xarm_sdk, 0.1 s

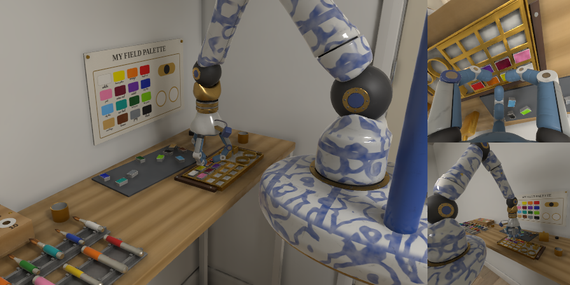R 443 -46 31, -1 0 -100, 81 59 -1, 26, tips 0 -21 133, 18 10 132, -18 11 133. Base. Camera -77 761 474, 49 -79 -37, -85 -53 1
arm.set_servo_cartesian([443.3, -46.2, 31.4, -179.6, -0.2, 126.3])
arm.set_gripper_position(157)
arm.move_thumb(0.0, -21.3, 133.1)
arm.move_index(18.0, 10.2, 132.4)
arm.move_middle(-18.1, 11.2, 132.9)
base.move(0.0, 0.0, 0.0)

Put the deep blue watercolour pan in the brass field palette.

arm.set_servo_cartesian([479.7, -8.7, 37.1, -179.6, -0.2, 139.3])
arm.move_thumb(0.0, -21.0, 133.2)
arm.move_index(18.4, 10.6, 132.5)
arm.move_middle(-18.2, 11.2, 132.9)
base.move(0.1, 0.0, 0.0)
